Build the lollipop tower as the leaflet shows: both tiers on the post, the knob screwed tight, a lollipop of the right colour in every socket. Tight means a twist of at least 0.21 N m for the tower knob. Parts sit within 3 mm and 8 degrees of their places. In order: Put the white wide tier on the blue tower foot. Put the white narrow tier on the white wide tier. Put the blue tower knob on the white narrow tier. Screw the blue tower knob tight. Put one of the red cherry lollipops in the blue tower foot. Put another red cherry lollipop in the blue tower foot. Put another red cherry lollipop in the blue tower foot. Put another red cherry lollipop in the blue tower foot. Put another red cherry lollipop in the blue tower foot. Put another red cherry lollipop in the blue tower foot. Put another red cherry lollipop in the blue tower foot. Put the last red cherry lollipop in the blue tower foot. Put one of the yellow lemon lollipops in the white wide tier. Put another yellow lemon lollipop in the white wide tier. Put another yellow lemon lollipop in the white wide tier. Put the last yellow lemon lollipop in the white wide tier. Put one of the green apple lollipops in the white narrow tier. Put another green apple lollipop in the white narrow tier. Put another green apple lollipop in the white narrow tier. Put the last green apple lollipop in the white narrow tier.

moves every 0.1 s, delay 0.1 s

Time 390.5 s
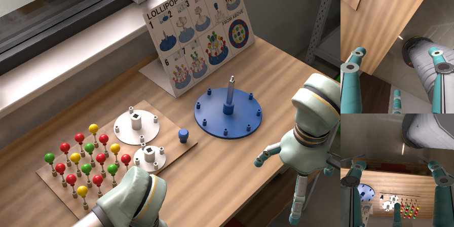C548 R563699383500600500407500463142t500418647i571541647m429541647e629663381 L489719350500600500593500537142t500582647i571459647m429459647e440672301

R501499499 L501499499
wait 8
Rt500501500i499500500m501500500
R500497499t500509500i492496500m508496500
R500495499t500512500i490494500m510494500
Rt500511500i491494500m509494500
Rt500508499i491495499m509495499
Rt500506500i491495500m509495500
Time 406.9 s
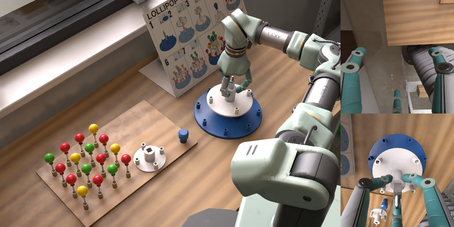C548 R545755505500600500549500413025t500480646i519510645m482510645e601691462 L438696315500600500529500596142t500582647i571459647m429459647e445649246

R501502498t500499500i501500500m499500500
Rt500498500i502501500m498501500
Rt500497500i502502500m497502500
Rt500497500i503502500m497502500
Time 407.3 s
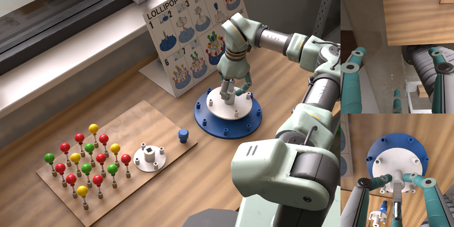C548 R545757505500600500548500413029t500478646i520511646m480511646e601691461 L438696315500600500529500596142t500582647i571459647m429459647e445649246

Rt500493500i505503500m495503500
Ri504503501m496503501
R500498499i503502501m497502501
R500496499
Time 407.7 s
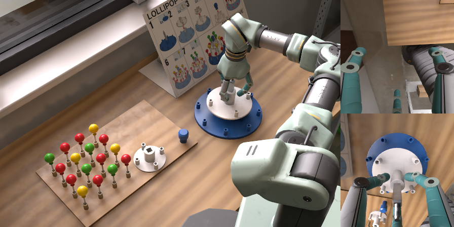C548 R545758505500600500548500413040t500472646i524514646m476514646e601691461 L438696315500600500529500596142t500582647i571459647m429459647e445649246

R500485499501500500500m499501500
R500470498m499501500e501496500
R497453495e500492501
R491444491t500499500e495490504
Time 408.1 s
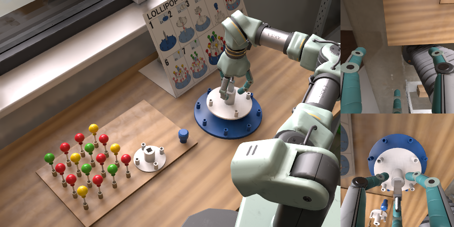C548 R545754505500600500548500412043t500470646i526515647m474515646e601691461 L438696315500600500529500596142t500582647i571459647m429459647e445649246

R482451485500499500500
R473467479500498500500
R463489471499496499500
R455505465499494500500
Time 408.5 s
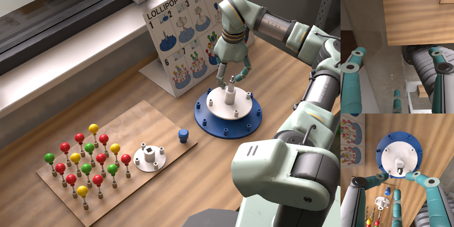C548 R540737501499600501549501413044t500469646i526515647m474515646e599688463 L438696315500600500529500596142t500582647i571459647m429459647e445649246

R450516461499493500500
R448520459500493500500
R447521458500492500500
R447521458500492501500
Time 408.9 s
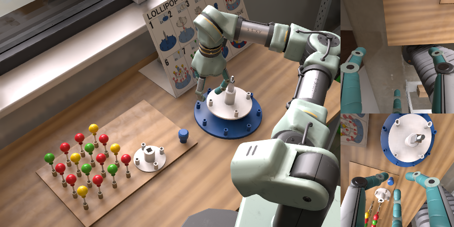C548 R523741488500600500556500417044t500469646i526515647m474515646e591685467 L438696315500600500529500596142t500582647i571459647m429459647e445649246

R448521458500492501500
R448521459500492501500
R448521458500492501500
R448521459499493501500e438490508
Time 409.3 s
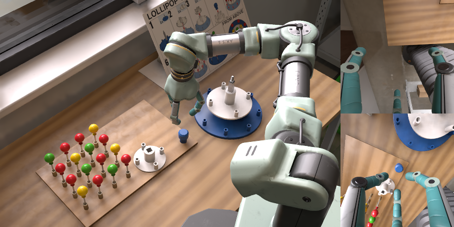C548 R505749473501600501563500423044t500469646i526515647m474515646e575681472 L438696315500600500529500596142t500582647i571459647m429459647e445649246

R451522462500494501500e437491505
R457523467500496501500e442495502
R471520477e458501500
R486515487e476504499
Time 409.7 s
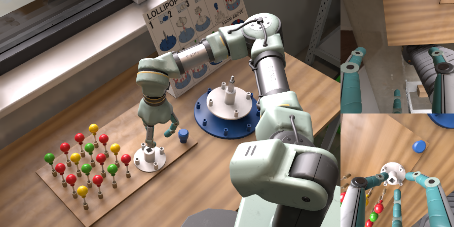C548 R488758459500600501569500428044t500469646i526515647m474515646e554678473 L438696315500600500529500596142t500582647i571459647m429459647e445649246

R496507495e491504500
R500503498
hold
hold
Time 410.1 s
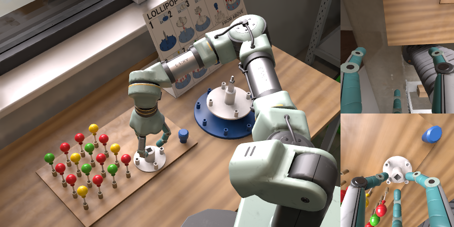C548 R484762456500600500570500428044t500469646i526515647m474515646e549680473 L438696315500600500529500596142t500582647i571459647m429459647e445649246

hold
hold
hold
hold
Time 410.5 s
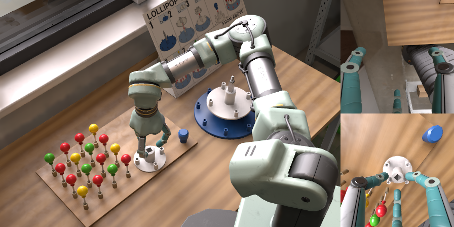C548 R484762456500600500570501428044t500469646i526515647m474515646e549680473 L438696315500600500529500596142t500582647i571459647m429459647e445649246

R502505499
R502511499
R502515499
R501513499
R501510499
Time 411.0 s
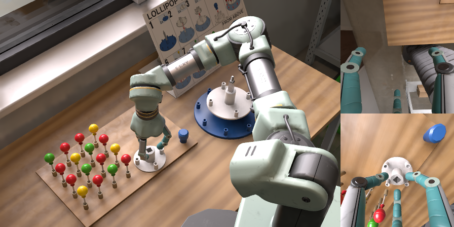C548 R484766456500600500570501428044t500469646i526515647m474515646e548681473 L438696315500600500529500596142t500582647i571459647m429459647e445649246

R501506499500499500500t500503500i496498500m503498500
R501504499t500511500i489494500m510494500
Rm510494500
Rt500511501i495497500m509495500
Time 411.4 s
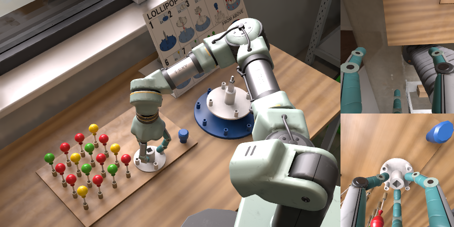C548 R485769456500600500570500429037t500473646i522513647m477513647e548682473 L438696315500600500529500596142t500582647i571459647m429459647e445649246

Rt500501500i498498499m501499499
Rt500506497i490494495m509495495
R501500499t500512493i482489489m516490490
Rt500516492i478487487m520488488
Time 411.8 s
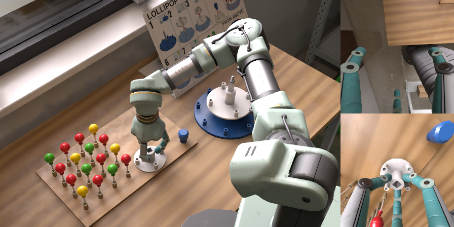C548 R485769456500600500570500429028t500478647i519511647m481511647e547682473 L438696315500600500529500596142t500582647i571459647m429459647e445649246

Ri479488488
Ri480488489
R501492499
R502481500
R506465503
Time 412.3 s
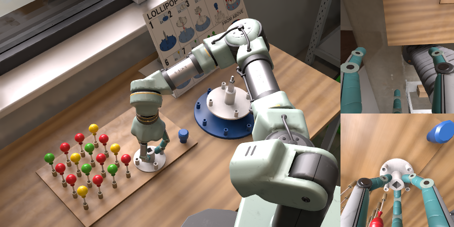C548 R485769456500600500570500429026t500478646i517510646m482511646e548682473 L438696315500600500529500596142t500582647i571459647m429459647e445649246

R513451508
R523444516500498500500
R534445523500493499500
R542452529500489499500
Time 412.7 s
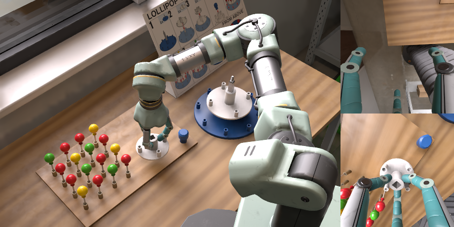C548 R488755459499600500571501429026t500478646i517510646m482511646e556678473 L438696315500600500529500596142t500582647i571459647m429459647e445649246

R547459532500486499500
R550466535500485500500
R552470537500484499500
R553473538500484499500i481488489m518487490
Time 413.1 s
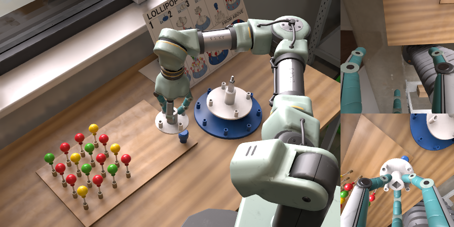C548 R503740471499600500580501440026t500478646i517510646m482511646e574680472 L438696315500600500529500596142t500582647i571459647m429459647e445649246

R554475539500484499500e536517487
R555476539500484499500
R555477539500484499500
R555480539501485499500
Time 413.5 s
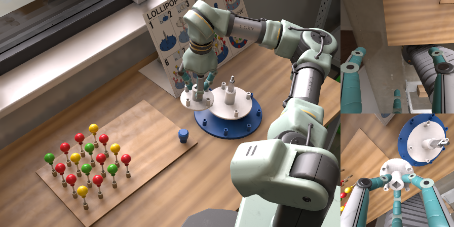C548 R521732485499600500590501457026t500478646i517510646m482511646e589686468 L438696315500600500529500596142t500582647i571459647m429459647e445649246

R556483540501487499500e523492490
R550489536501490499500e518489492
R539498528
R525504517
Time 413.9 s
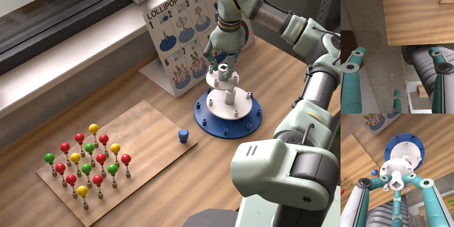C548 R539726499499600499596500472026t500478646i517510646m481511646e598685464 L438696315500600500529500596142t500582647i571459647m429459647e445650246

R513505508
hold
hold
R500499499
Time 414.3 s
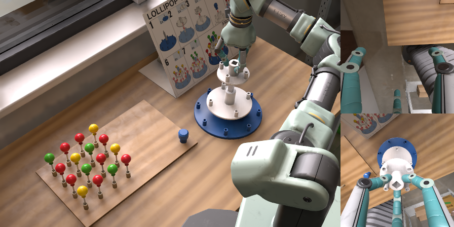C548 R546728504500600500597500474026t500478646i517510646m481511646e600685462 L438696315500600500529500596142t500582647i571459647m429459647e445650246

hold
hold
hold
R500502499500499500500
R500507500500497500500
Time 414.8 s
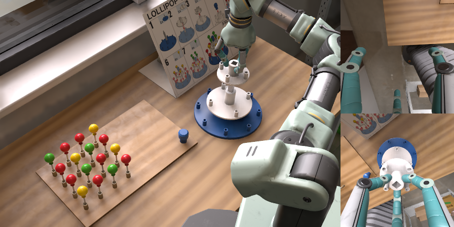C548 R545728505500600500597500474026t500478646i517510646m481511646e600685462 L438696315500600500529500596142t500582647i571459647m429459647e445650246

R501512500
R501516500t500516492i482487490
R501516499
R501517498
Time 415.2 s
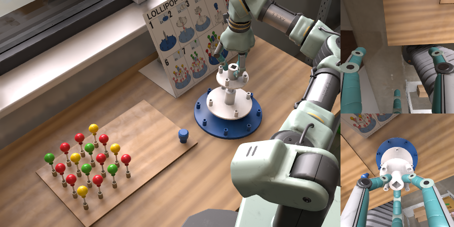C548 R545733505500600500597500476026t500478646i517510646m482511646e600686462 L438696315500600500529500596142t500582647i571459647m429459647e445650246

R501519498
R501523498
R501523499
R501519499t500513495i486491493m514491493e500508499
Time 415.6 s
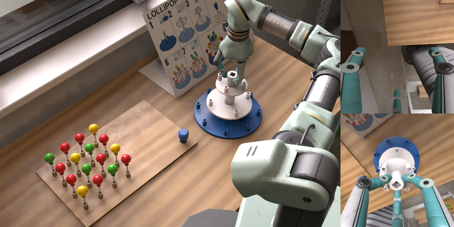C548 R545741505500600500597500476026t500478646i517510646m482510646e601687462 L438696315500600500529500596142t500582647i571459647m429459647e445650246

R501511499t500504498i495497498m505497498
R500505499t500499500i501500500m499500500
Rt500498500i502501500m498501500
Rt500497500i503501500m497501500
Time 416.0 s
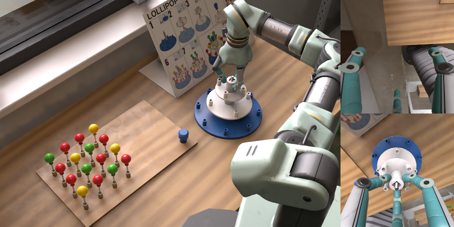C548 R545745505500600500597500476030t500476646i519511647m480511647e601689462 L438696315500600500529500596142t500582647i571459647m429459647e445649246

Rt500496500i503502500m497502500
Rt500493500i507504500m494503500
Rt500496500
hold
R501495498
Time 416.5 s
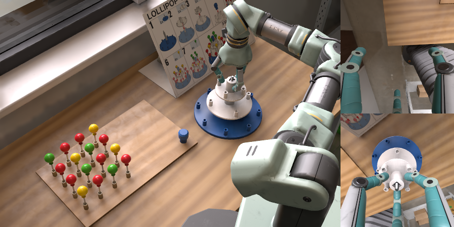C548 R545746505500600500597500476042t500470646i525514647m475514647e601689462 L438696315500600500529500596142t500582647i571459647m429459647e445649246

R501483498
R499471497
R492466492
R484470485500499500500
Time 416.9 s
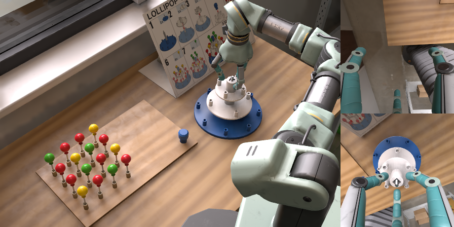C548 R545741505500600500597500476045t500470646i527515647m474515647e601688462 L438696315500600500529500596142t500582647i571459647m429459647e445649246

R472484476500493500500
R463498469500487500500e485500508
R458511465500481500500e481501510
R458519464500478500500e480500510
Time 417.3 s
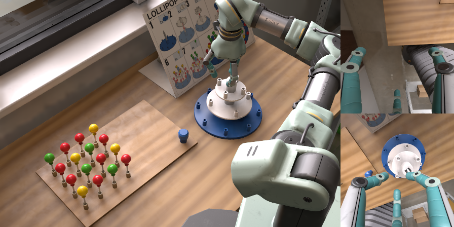C548 R537735498500600500599500483045t500470646i527515647m473515647e598686463 L438696315500600500529500596142t500582647i571459647m429459647e445649246

R459525465500476500500e476498511
R460528466500476501500
R462530467500476501500
R464533469500478501500
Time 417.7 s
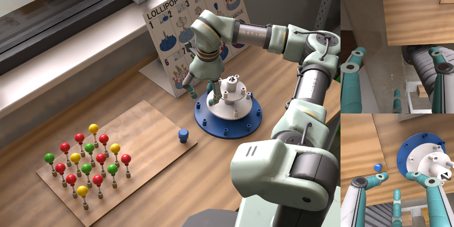C548 R523743486501600501599499511045t500470646i527515647m473515647e591686467 L438696315500600500529500596142t500582647i571459647m429459647e445649246

R468540473499483501500
R474542478499489501500
R485534486
R494521493
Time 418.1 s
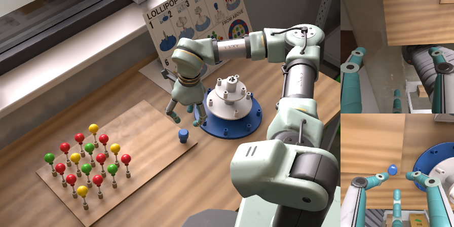C548 R511757476500600500595500532045t500470646i527515647m473515647e580683470 L438696315500600500529500596142t500582647i571459647m429459647e445649246

R499509497
hold
hold
R501499499
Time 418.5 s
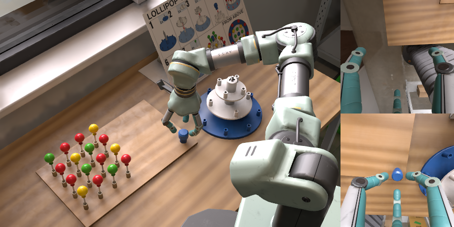C548 R509763474500600500594500534045t500470646i527515647m473515647e577683471 L438696315500600500529500596142t500582647i571459647m429459647e445649246

hold
hold
hold
R500505500
R500512500
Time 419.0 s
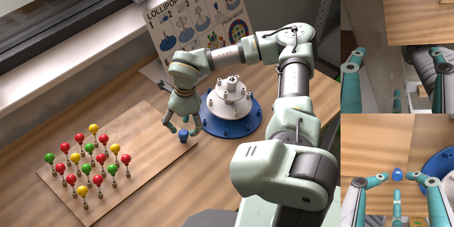C548 R509763474500600500594500534045t500470646i527515647m473515647e577683471 L438696315500600500529500596142t500582647i571459647m429459647e445649246

R500516500
R501515499
R501511499501499500500
R501508499t500504500i495498500m504498500
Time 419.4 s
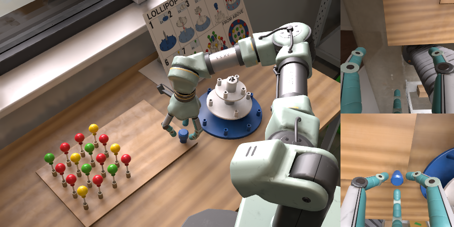C548 R509768474500600500594500534045t500470646i527515647m473515647e575684471 L438696315500600500529500596142t500582647i571459647m429459647e445649246

R501504499t500512500i489494500m510494500
R500502499i489494500m510494500
Rt500504500i498499499m503499500
Rt500503498i494496496m506497497
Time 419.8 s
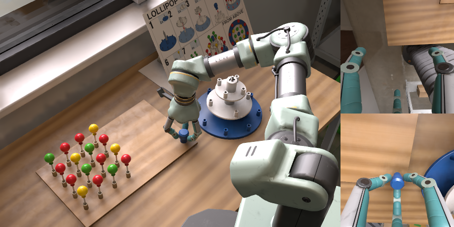C548 R509771474500600500594500534029t500478647i519511648m480511647e575684472 L438696315500600500529500596142t500582647i571459647m429459647e445649246

Rt500508496i487492493m512493493
Rt500512494i483490491m517490491
Rm515491492
R501496499
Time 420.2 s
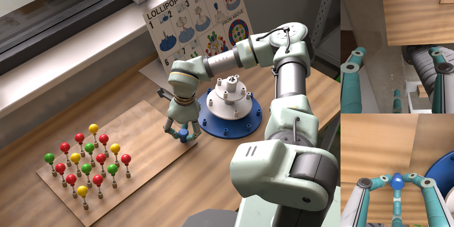C548 R509771474500600500594500534026t500479646i519510646m481510646e574684472 L438696315500600500529500596142t500582647i571459647m429459647e445649246

R502486499
R503474501500500500500
R509458506500498500500
R516448511500495500500
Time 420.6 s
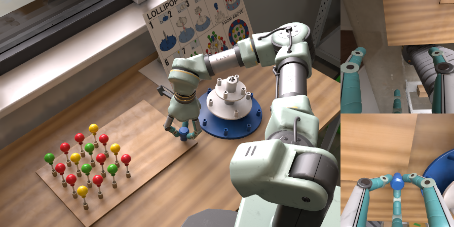C548 R509768474500600500594500535026t500479646i518510646m481510646e576684471 L438696315500600500529500596142t500582647i571459647m429459647e445649246

R522448515500488500500
R525456517500482499500
R527464519500478499500e521506491
R528469521500476499500
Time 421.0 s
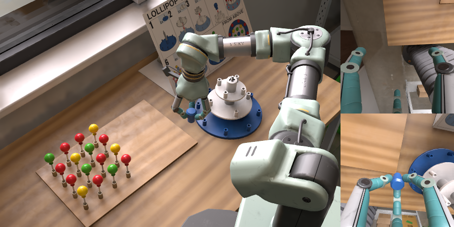C548 R516751480499600500589500545026t500479646i518510646m481510646e586684469 L438696315500600500529500596142t500582647i571459647m429459647e445649246

R530472522500476500500
R531474522500476499500
R532475523500476499500
R532476523500475499500
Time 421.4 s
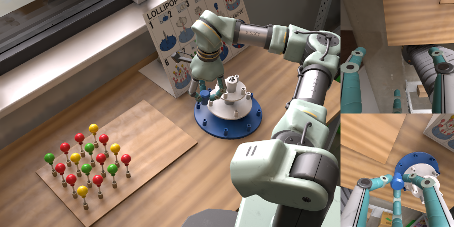C548 R525741488499600500573500569026t500479646i518510646m481510646e593686466 L438696315500600500529500596142t500582647i571459647m429459647e445649246

R533477524500475500500
R533478524500476500500
R534479525500480500500e509496495
R532482524501485499500
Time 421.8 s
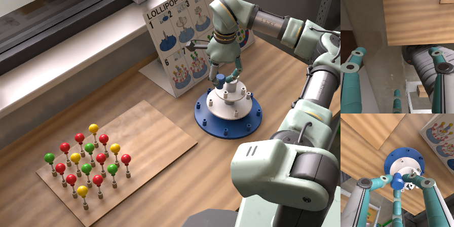C548 R536734497499600500550501587026t500479646i518510646m481510646e598684463 L438696315500600500529500596142t500582647i571459647m429459647e445649246

R524489517
R514496509501496499500
R506500503
hold
